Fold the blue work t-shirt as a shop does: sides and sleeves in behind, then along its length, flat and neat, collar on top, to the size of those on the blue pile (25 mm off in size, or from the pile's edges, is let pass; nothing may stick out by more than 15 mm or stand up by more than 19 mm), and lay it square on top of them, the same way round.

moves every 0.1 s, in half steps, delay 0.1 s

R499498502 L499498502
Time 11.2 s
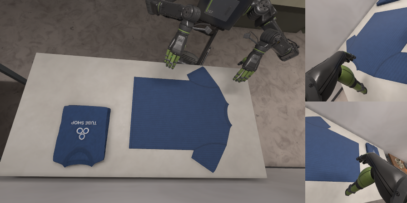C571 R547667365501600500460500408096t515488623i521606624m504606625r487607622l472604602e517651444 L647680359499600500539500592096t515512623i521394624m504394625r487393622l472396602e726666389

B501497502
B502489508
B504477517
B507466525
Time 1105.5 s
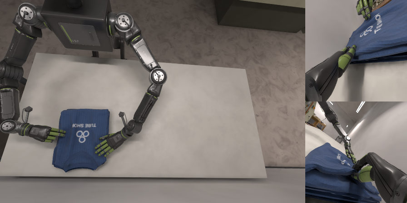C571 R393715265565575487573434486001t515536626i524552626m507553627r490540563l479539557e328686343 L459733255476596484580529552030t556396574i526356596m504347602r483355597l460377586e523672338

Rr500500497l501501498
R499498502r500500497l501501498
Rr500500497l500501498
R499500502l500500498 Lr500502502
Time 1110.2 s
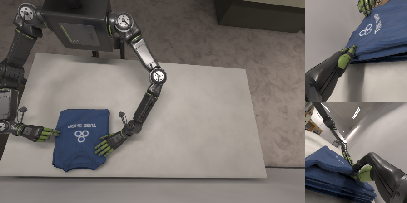C571 R386713265573567486566426487001t515536626i524553626m507553627r490543556l478542551e328687344 L459733255476596484580529552030t556396574i527356597m504347602r482355597l460377586e523672338

Li500500499
Li500501501
Lm500501502
hold
R499500502499500497500 Lr500501502
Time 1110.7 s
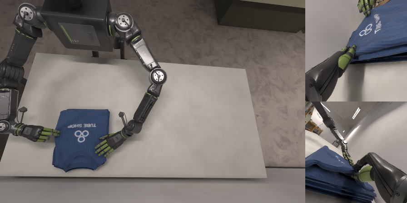C571 R386713265573567486566426487001t515536626i524553626m507553627r490543556l478542551e328687344 L459733255476596484580529552030t556396574i527357596m504347602r482355597l460377586e523672338

R497504501
R497504503499500497500e514512496
R497504503499500497500e516514497
R497508501e516508497
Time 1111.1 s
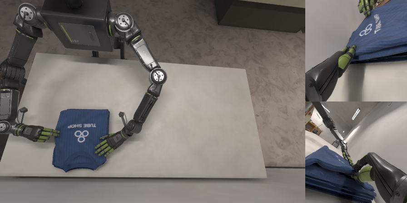C571 R386714265574566486565425488001t515537626i524553626m507553627r490543556l478542551e330689344 L459733255476596484580529552030t556396574i527357597m504347602r482355598l460377586e523672338

R497506501499500497500e512504496
R497504503e508504496
R499502504501500498500
hold
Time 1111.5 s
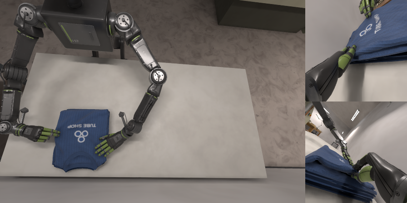C571 R385715265575565485564424488001t515537626i524553626m507553627r490543556l478542551e332690344 L459733255476596484580529552030t556396574i527357597m505346602r482355598l460377586e523672338

hold
Lm499502502
R502496501t501514495i499495498m499494496r500500501l501499501
R504494501t500502498i500507501m499504498r500498504l500500503
R504494501t500490498i500513499m499515499r500497508l501497505 Lm500502501
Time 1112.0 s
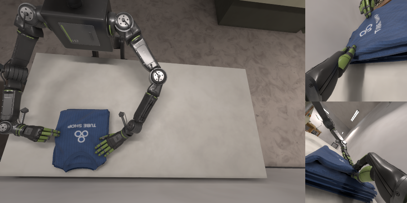C571 R386715265575564486563423488002t515537625i525554626m507555626r490542558l478542552e332690344 L459733255476596484580529552030t556396574i527357597m504347602r482355598l460377586e523672338

R503494503t500487499i500514500m499515499r500499505l500498504
R504492501t499487500i500513500r500500502
Rt500494500i499506499r500500502l500500502
R504494501r500499503
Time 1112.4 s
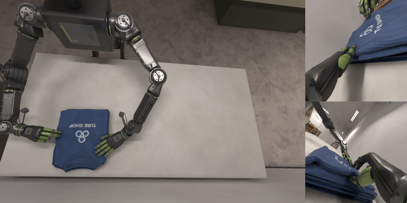C571 R386714265575564486563423488030t515524624i524570626m506569625r490541563l478539557e332690344 L459733255476596484580529552030t556396574i527357597m504347602r482355598l460377586e523672338

Rr500500502l500500502 Lm500501502
Rr500500502l500500502
Lr500502501
hold
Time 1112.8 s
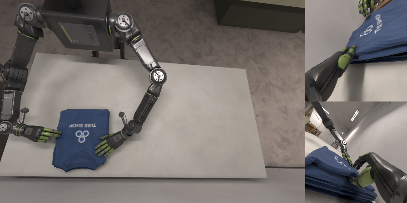C571 R387714265575564486563423488031t515524624i523570625m506570625r490540566l478539559e332690344 L459733255476596484580529552030t556396574i527357597m504347602r482355598l460377586e523672338

R497498501
R493500502
R490500505
R485500505
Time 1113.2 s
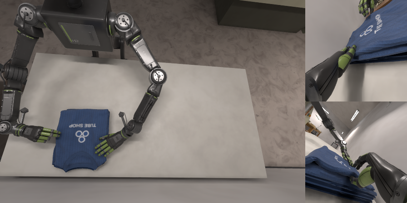C571 R385714265575564485563423488031t515524624i523570625m506570625r490540566l478539559e332690344 L459733255476596484580529552030t556396574i527357597m504347602r482355597l460377586e523672338

R482500504
R478498503
R477498505
R477496505501500503500
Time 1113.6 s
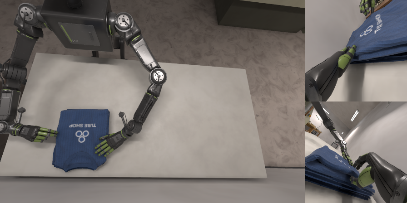C571 R381715266575564485563423488031t515524624i523570625m506570625r490540566l478539559e331690344 L459733255476596484580529552030t556396574i527357597m504347602r482355597l460377586e523672338

R477494505502502507500
R477492505502504507500 Lr500501502
R479490505500504506500
R482488504500502506500
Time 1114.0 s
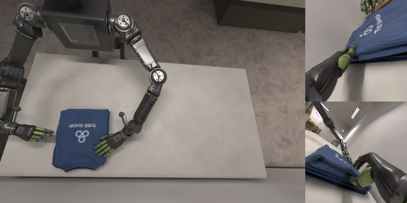C571 R376713266572568484566427486031t515524624i523570625m506570625r490540566l478539559e327688346 L459733255476596484580529552030t556396574i527357597m504347602r482355597l460377586e523672338

R486490504501502504500 Lr500502503
hold
Lm500501501
hold
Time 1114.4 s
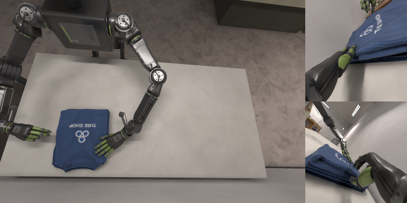C571 R374713266570569484568428485031t515524624i523570625m506570625r490540566l478539559e325688347 L459733255476596484580529552030t556396574i527357597m504347602r482355598l460377586e523672338

Lr500501501
R499496502
R499494502501502503500
R499492504501504504500 L501498503
R501492504501506504500 L501496503
R499490504502508505500 L499494502
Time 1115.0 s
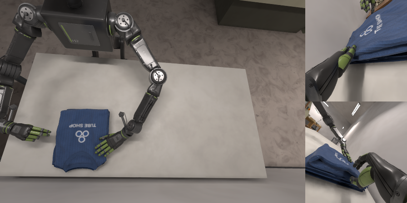C571 R374712266568571483569430483031t515524624i523570625m506570625r490540566l478539559e323688349 L459733255476596484580529552030t556396574i527357597m504347602r482355598l460377586e523672338

R499488504502508507500 L499492502
R499490504502506507500 L499492502
R501488504504508508500e480486508 L501490503m500500501
R501488504503508510500 L501486503m500499500r500501500
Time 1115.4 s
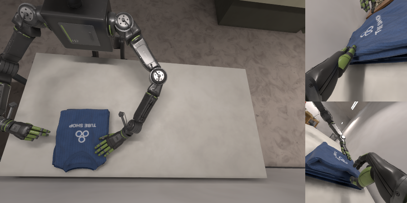C571 R373710267564575481571433478031t515524624i523570625m506570625r490540566l478539559e318686352 L459732255476596485580528552029t556396574i527357597m504347602r482356598l460377586e524671338

R498486506501508509500 L499484502
R498486506502510507500 L499482502r500499499
R498488506503510510500 L501482503
R501488504503510510500 L502480501
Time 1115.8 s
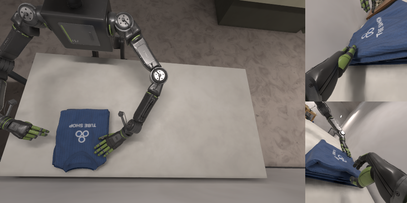C571 R373708267557579478574439471031t515524624i523570625m506570625r490540566l478539559e314683355 L459729255477596485581528552030t556396574i527357597m504346602r482355598l460377586e525669338

R501486504503510510500 L500478500
R500488506505512510500 L499476502500498500500
R501486504507514511500 L499476504503494499500
R501486504509518512500 L499474504504490495500
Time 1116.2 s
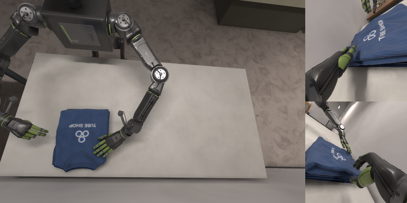C571 R372706268548584477576446462031t515524624i523570625m506570625r490540566l478539559e310679357 L459724256477596485580527553030t556396574i527357597m504346602r482355598l460377586e526666338

R501486504512522515500 L500474506506484494500
R500488506515524518500 L500470511509478493500e505436493
R502488505517526517500 L501468515509476493500e504422495
R502488505517526517500e496478494 L502464520509476493500e501424496
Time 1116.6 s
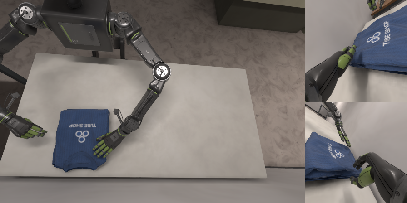C571 R372704268534592479573460445031t515524624i523570625m506570625r490540566l478539559e306671358 L459719257484598488573520565030t556396574i527357597m504346602r482355598l460377586e527653337

R502488505516526516500e496460488 L504466525509476493500e498430499
R502488505516526516500e497450484 L503464527508478494500e497434503
R501488504516524516500 L503464527508478494500e500450506
R502492505514522514500 L505464529509478493500e507470511
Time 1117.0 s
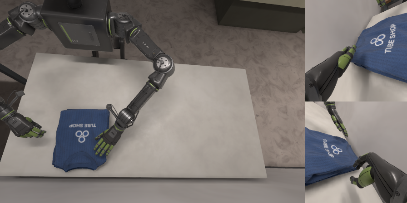C571 R371702269519597485565476428031t515524624i523570625m506570625r490540566l478539559e305663355 L461712262491599491561512578030t556396574i527357597m504346602r482355598l460377586e527639338

R501492503512522513500 L507464528508480494500e507474511
R501492503512522513500 L506464525508482494500
R503490503512520513500 L506466525506484494500
R501492504511516510500 L504470525506484496500
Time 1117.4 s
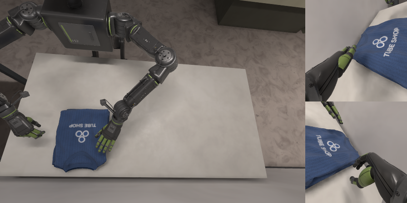C571 R371701270507599493553490416031t515524624i523570625m506570625r490540566l478539559e307659351 L462704268497600496549505587030t556396574i527357597m504346602r482355598l460377586e529632341

R501494504509514510500 L505474523506486496500
R501496503507512509500 L503476520506488496500
R501498503504508506500 L502484513
hold
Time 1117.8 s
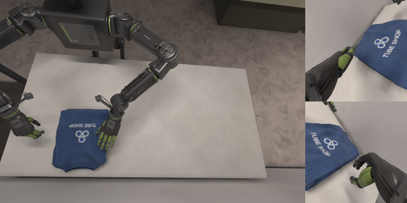C571 R371701270500600499545499411031t515524624i523570625m506570625r490540566l478539559e310657349 L463699272500600500540500591030t556396574i527357597m504346602r482355598l460377586e530629342

hold
hold
R513500507500502500500t500490500i500510500m500510500 L513510507497506501500
R525502509500504500500 L526520511494514504500
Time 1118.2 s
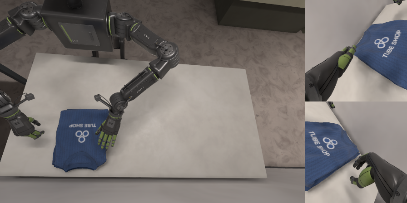C571 R372701271500600500544500410035t515522624i523572625m506572625r490540566l478539559e310658348 L464700273500600499542501591030t556396574i527357597m504346602r482355598l460377586e531630343

R534506512498506499500 L535528515494518506500
R538506513498506499500 L538530518494522506500
R538508513498506499500 L538534518494524506500
R538510513498508499500 L539536516494526506500
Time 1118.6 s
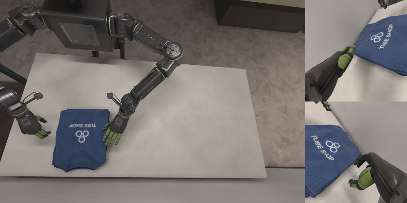C571 R379703273500600498539498408050t515514624i523580625m506579625r490540566l478539559e312659346 L472707276495600495556507583030t556396574i527357597m504346602r482355598l460377586e539636350

R538514513499510497500 L540536514491528507500
R538514513497510497500 L538534513491528507500
R534514512496508499500 L536536513491530507500
R528514512498508499500e515508488 L530536511488532509500
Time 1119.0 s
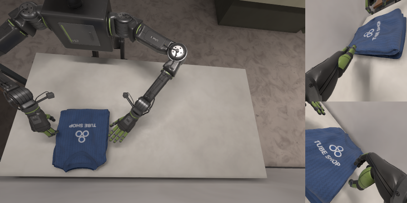C571 R388706275501600496533496406051t515514624i523580625m506579625r490540566l478539559e316662343 L480715278487599491572516568030t556396574i527357597m504346602r482355598l460377586e545647356

R520516509498510499500e515504488 L523534508488532509500
R513514507496510499500 L514530507489532507500
R503516503498506499500 L505528504491526507500
R499518502 L499526502495518507500
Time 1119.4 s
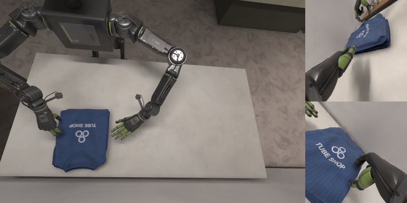C571 R391710276501600495526495404051t515514624i523580625m506579625r490540566l478539559e318663342 L483723279478597488583525549030t556396574i527357597m504346602r482355598l460377586e546658358

R499518502 L498524499497514503500
R499520502 L498524499497514503500
R497520501 L497522497499514504500
R497518501 L496518494498512506500
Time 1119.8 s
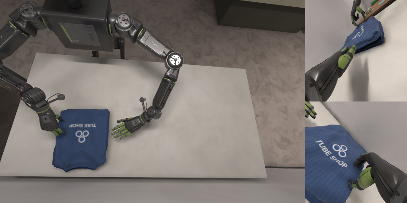C571 R391715276501600495526495404051t515514624i523580625m506579625r490540566l478539559e318666342 L483728278473596489587529539030t556396574i527357597m504346602r482355598l460377586e543664356

R499516502 L496516494496512505500
R499516504 L496516494499512504500
R499516504 L494512492499510502500
R497516501 L494508492497508503500
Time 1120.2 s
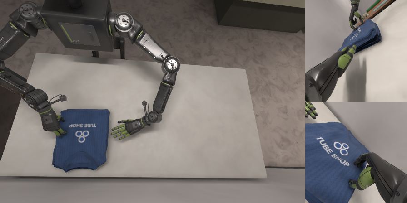C571 R391719276501600495526495404050t515514624i523580625m506580625r490540566l478539559e319668342 L482732276469595490589532531030t556396574i527357597m504346602r482355598l460377586e539668353

R499514502 L494506492497508503500
R499512502 L494506492499506502500e482520485
L496502494499504502500e487516493
Le494508498
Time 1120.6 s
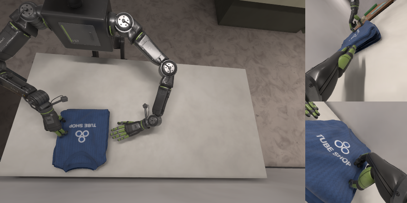C571 R391721276501600495527495404051t515514624i523579625m506579625r490540566l478539559e319669343 L481734274467594490590535526030t556396574i527357597m504346602r482355598l460377586e537672350

Rt500501500
Ri501500501
Rt500501501
L497498501
L497500501
L496502501e496514501
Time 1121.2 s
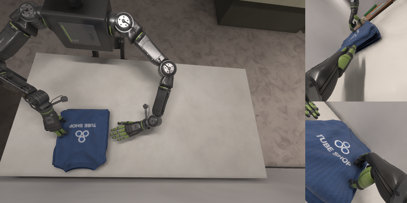C571 R391721276501600495527495404050t515514625i524579626m506579625r490540566l478539559e319669342 L481734274467594490590535526030t556396574i527357597m504346602r482355598l460377586e536672350

L493502502499500502500e495518502
L493502502
Rt500500499 L493500502
L491500501499500502500
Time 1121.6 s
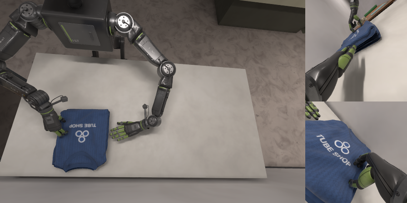C571 R391721276501600495527495404050t515514625i524579626m506579625r490540566l478539559e319669342 L480735274466593490590536526030t556396574i527357597m504346602r482355598l460377586e536674351

Ri500500499 L487502502
Rt500501500 L487500502499500502500
L485500501499500502500
Ri499500500 L483498500
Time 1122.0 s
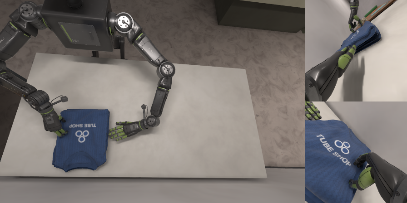C571 R391721276501600495527495404050t515514624i524579625m506579625r490540566l478539559e319669342 L477735274464593490589537526030t556396574i527357597m504346602r482355598l460377586e535676350

L480498502
L480498502
L478498501
L477498500
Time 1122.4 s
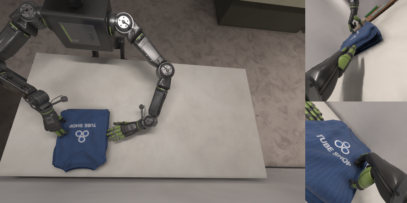C571 R391721276501600495527495404050t515514624i523579625m506579625r490540566l478539559e319669342 L473735274464593490589537526030t556396574i527357597m504346602r482355598l460377586e534676350

L477498500
Ri500500501 L478498503
L478498503m500500499
Ri501500501 L480500502m500500499
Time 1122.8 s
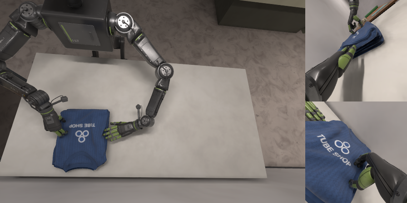C571 R391721276501600495527495404050t515514624i523579626m506579625r490540566l478539559e319669342 L468735274464593489589538526030t556396574i527357597m504346602r482355598l460377586e533677349

Rt500501501i501500500 L483500500m500500498
L489500500m500500498
Lm500500498
L499500502i499500500m501500498
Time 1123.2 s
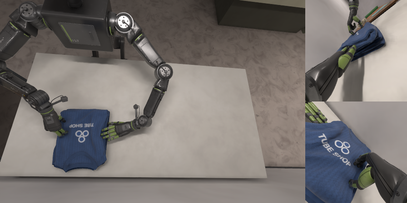C571 R391721276501600495527495404050t515514625i524579626m506579625r490540566l478539559e319669342 L466735274463592489589538526029t556396574i527357597m504348604r482355598l460377586e532677348

Lm501500497
Lm500499495
Rt501501499i500500499 L496500501m500497493
L493498502m500498495
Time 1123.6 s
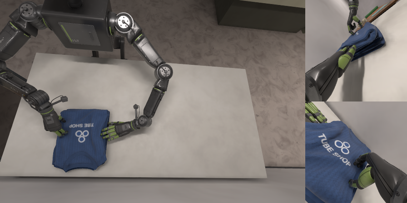C571 R391721276501600495527495404050t515514625i524579626m506579625r490540566l478539559e319669342 L465735274464593489589538526030t556396574i526356596m504346598r482355598l460377586e532677348

L491498501m500500499
Rm500500501 L491498501i501500501m500501504
L491498501m500501505
L493498502m500503505
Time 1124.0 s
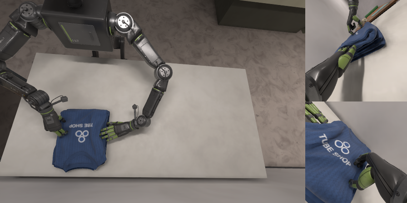C571 R391721276501600495527495404050t515514624i524579625m506579626r490540566l478539559e319669342 L464735274464593490589538526031t556396574i527355596m504345599r482355598l460377586e532677348

Rt500501500 Li501500500m500502503
Ri499500501 L497498501i500499499
Lm500501502
Rm500500499
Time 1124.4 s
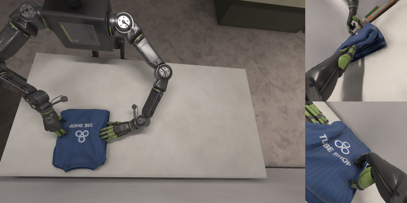C571 R391721276501600495527495404050t515514624i523579626m506579626r490540566l478539559e319669342 L463735274464593490589538526031t556396574i527355595m504346601r482355598l460377586e531677347

hold
Rt500501501i501500500 L497496501500500500500
L497494501
L499494502500500500500
L500492500499500502500
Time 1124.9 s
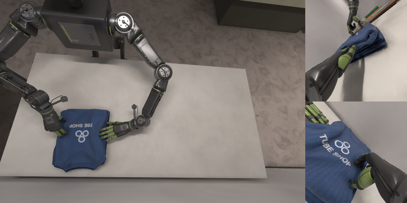C571 R391721276501600495527495404050t515514625i524579626m506579625r490540566l478539559e319669342 L463735274463592489589538526031t556396574i527355595m504347603r482355598l460377586e532677348

Ri500500499 L500492500
L499492502m500500499
Rt500501499 L499492502499500502500
Ri500501500 L499492502m500499499
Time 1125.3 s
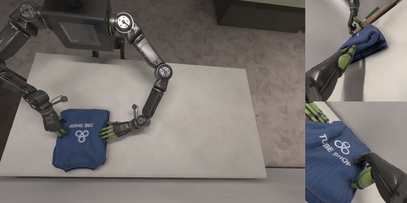C571 R391721276501600495527495404050t515514625i524579625m506579625r490540566l478539559e319669342 L463734274462592489588539526030t556396574i527355595m504348603r482355598l460377586e532677348

L502494501499500502500
Rm500501501 L502494501
L504496501
L508496503e503494499
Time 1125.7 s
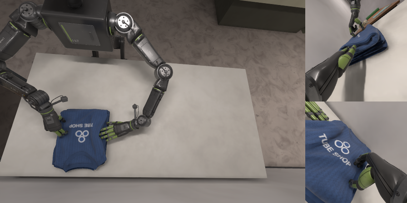C571 R391721276501600495527495404050t515514624i524580625m506580625r490540566l478539559e319669342 L464733274461591489588540525031t556396574i527355595m504346602r482355598l460377586e532677348

L514498503e504494501
Ri500500501 L518498502e505498504
L520498503e505500504
Rt500501501 L521496501e504500506
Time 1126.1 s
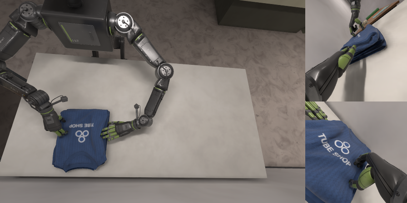C571 R391721276501600495527495404050t515514624i524580625m506580626r490540566l478539559e319669342 L467733274461591489588540526031t556396574i527355595m504346602r482355598l460377586e534676349

L521496501e503498503
L523498502e503496503
Rm500500499 L523498502501500498500
L523496502
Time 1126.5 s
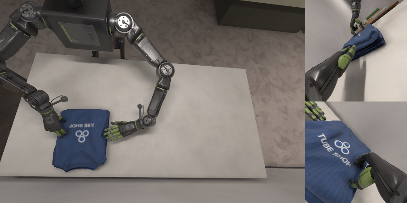C571 R391721276501600495527495404050t515514625i524579626m506580625r490540566l478539559e319669342 L473732274461592489588540526031t556396574i527355595m504346602r482355598l460377586e535675350

L525496500499500497500
Ri499500499 L525496502501500498500
Rm500499500 L523496502501500498500
Rt501500499 L521496501501500498500
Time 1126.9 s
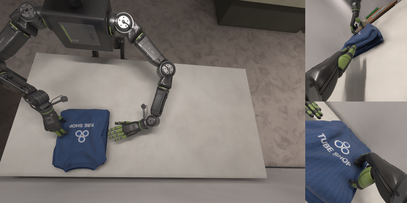C571 R391721276501600495527495404050t515514625i523579625m506580625r490540566l478539559e319669342 L478732274462592489588539526031t556396574i527355595m504346602r482355598l460377586e536675351

Rm500499501 L521498501501500498500
Rm500500501 L519498500501500498500
Ri501500500
L502496501
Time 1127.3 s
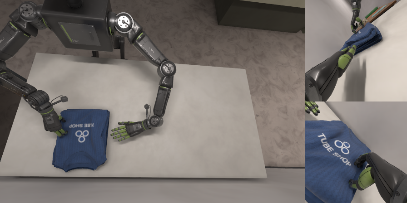C571 R391721276501600495527495404050t515514624i523579625m506579626r490540566l478539559e319669342 L482732274464593490589538526031t556396574i527355595m504346602r482355598l460377586e536674351

hold
hold
R497496503t500501501 L500494506501496498500
R497492503i500500501 L500488511501492496500
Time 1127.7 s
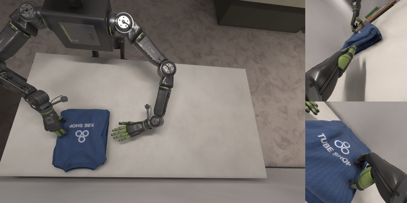C571 R391720276501600495527495404050t515514624i524579625m506579626r490540566l478539559e319669343 L483731274465593489589537528031t556396574i527355595m504346602r482355598l460377586e537674352

R497488501 L502484513502490494500
R497484501 L502482513502488494500
R497480501 L500478511502488494500
R497478501 L497476509502486494500
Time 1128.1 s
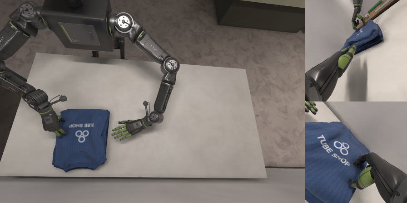C571 R391718276501600495527495404050t515515625i524579626m506579626r490540566l478539559e319668342 L483728276469594488588533535031t556396574i527355595m504346602r482355598l460377586e541670356

R497478501 L497474509503484492500
R497478501 L497472508503484492500e516468510
R496476501 L495470507502484494500e513468507
R496476501 L492468506504484495500
